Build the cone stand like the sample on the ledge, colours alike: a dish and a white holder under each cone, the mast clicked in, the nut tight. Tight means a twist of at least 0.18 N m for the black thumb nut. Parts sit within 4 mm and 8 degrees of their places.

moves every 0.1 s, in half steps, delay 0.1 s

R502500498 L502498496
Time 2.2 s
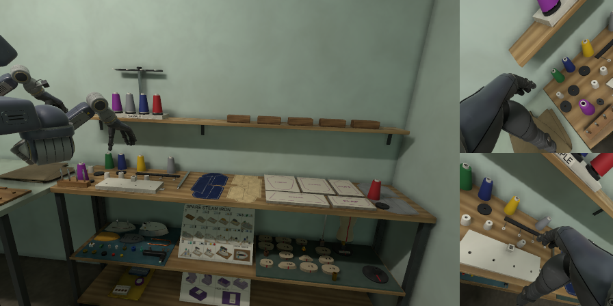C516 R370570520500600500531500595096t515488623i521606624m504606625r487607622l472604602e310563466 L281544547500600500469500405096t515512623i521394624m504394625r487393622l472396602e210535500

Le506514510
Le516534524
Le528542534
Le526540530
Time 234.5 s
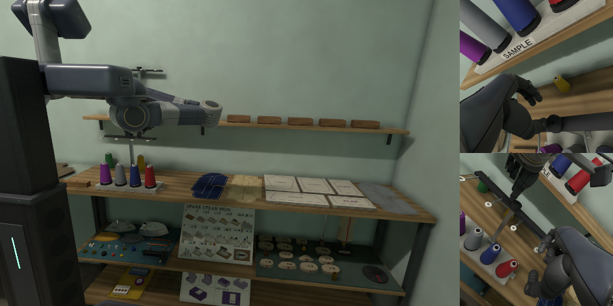C516 R399557514499600508491492599020t517523606i517571607m506543574r490540566l478539560e479526484 L366560552498600505526505404030t515476624i523431625m506430625r490459561l478460556e296507525

L518498466
L532500468496500498500
L542498476490500496500t505504501
L536496482t508510503
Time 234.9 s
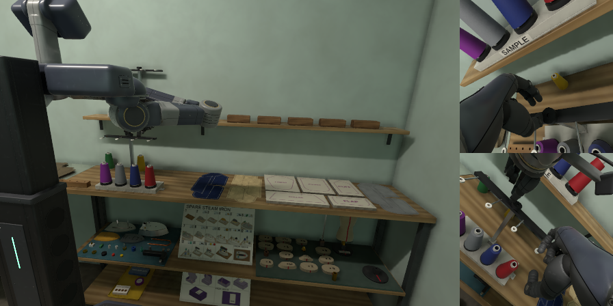C516 R399557514500600508491492599020t517523606i517571607m506543574r490540566l478539560e479526484 L368560548498600504527504404019t512465622i523431625m506430625r490459561l478460556e299507526

L528498486496502496500t513514504
Lt516517504
Lt519512502
hold
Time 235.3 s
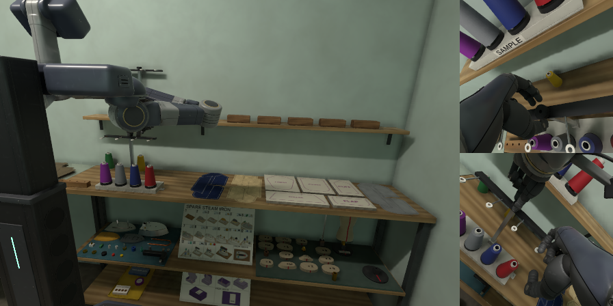C516 R399557514500600508491492599020t517523606i517571607m506543574r490540566l478539560e479526484 L373559546500600500526500404033t519479625i523431625m506430625r490459561l478460556e302508527

L500500500t496493500i500502501m501504500r500501505l500501504
L500500496500498500500t491493500i500503501m501505500
L506500494t491493499
Lt496493499i500506500m500505500r500500501
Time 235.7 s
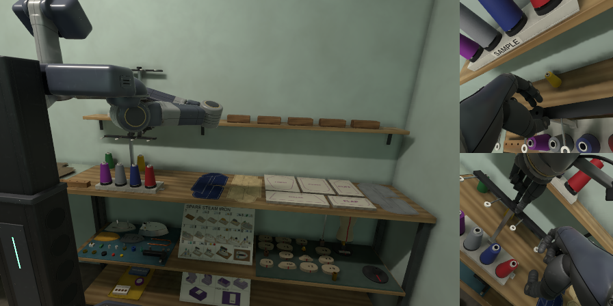C516 R400557514499600508491492599020t517523606i517571607m506543574r490540566l478539560e479526484 L374560546500600500527500404026t518475625i523433626m507434625r490460566l478461559e303508527

L502500498502500500500i500506500m500505500
L500500498t500501500i500506500m499500500
Li500506500
Li500506500
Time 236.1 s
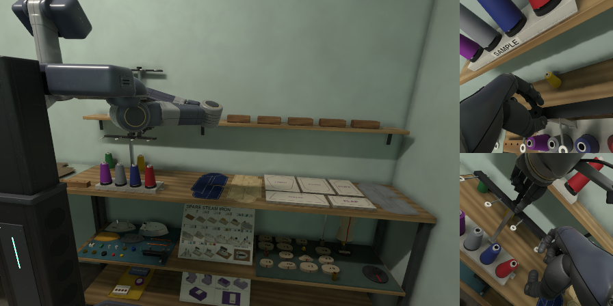C516 R400557514499600508491492599020t517523606i517571607m506543574r490540566l478539560e479526484 L374560546500600501528500404021t515473625i523440626m506435626r490460566l478461560e304508527

L500500498500506500500i500506500e496494498
L500500498500536500500i500507500m501500500e464498494
L498498496500570500500t500495499i500503498m501502499
L498498496500584500500t501487497i499505497m500506498r500500498l501499498e412516481
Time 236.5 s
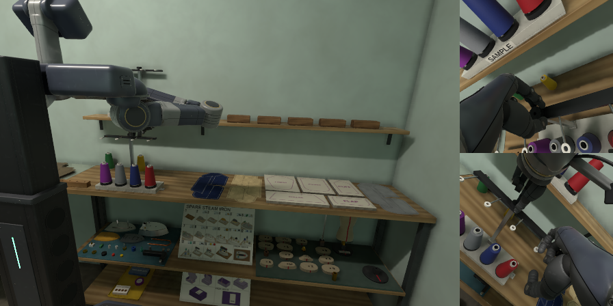C516 R400557514499600508491492599020t517523606i517571607m506543574r490540566l478539560e479526484 L375560546500600500516500401019t515474624i524445626m506435626r490460566l478461560e301508527

L496498498500586498500t501480495i498507496m499510497r500500497
L496498500500588498500t501477493i498510496m499511496l501499497e418534473
L498498502500588500500t499478492i498510496m500510496r500500497
L498498502502588500500t497478492i498510496r500500497l501500498
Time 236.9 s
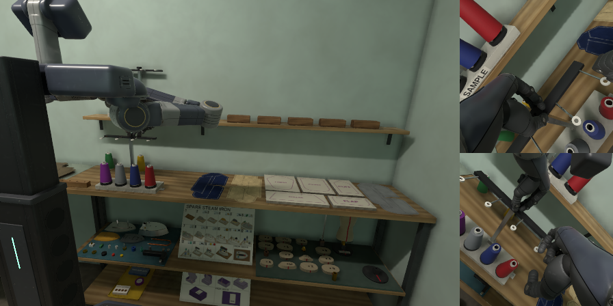C516 R400557514499600508491492599020t517523606i517571607m506543574r490540566l478539560e479526484 L375560545500600499446499416009t520468624i523450624m506439624r490460563l479460557e283513522

L496496506502582498500t494479492i498506497m500510496r500500497l500500498
L496496508502550496500t496479492i498507497r500500497l500500498e484532492
L496496508502518498500t495479492m500510496l500500498e492508496
Lt495481493i498508497r500499497l500499498
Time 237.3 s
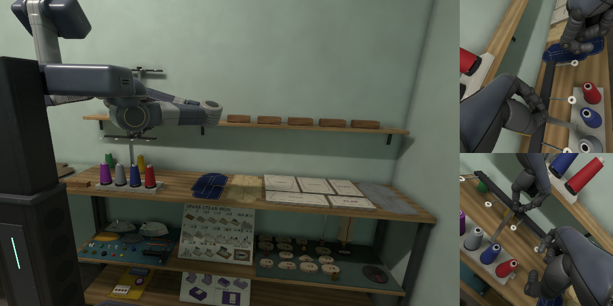C516 R400557514499600508491492599020t517523606i517571607m506543574r490540566l478539560e479526484 L375560544501600500413501450002t523464623i523452623m506442624r490460560l479460554e276522519

hold
L498500500500500500500t494480493i497509497m499509496r500499498l500499498
Lm499510496r500499498
Li497510496
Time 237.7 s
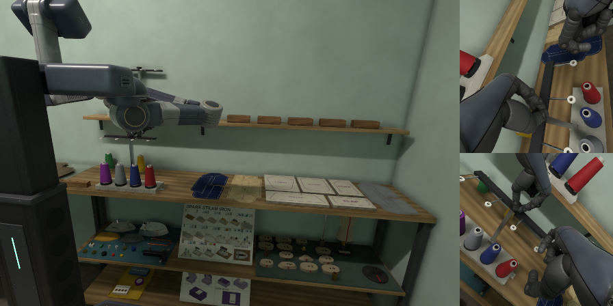C516 R400557514499600508491492599020t517523606i517571607m506543574r490540566l478539560e479526484 L376560544501600500413501451000t523462623i522452624m506443624r490459557l478459552e276522519

L496500502t495480492i498511495m499510496r499499499l500499499
Lt496480492
Lt495486494i499506497m500506497r500500501l500500501
Lt493500499i499492501m501496500r500501504l501502503
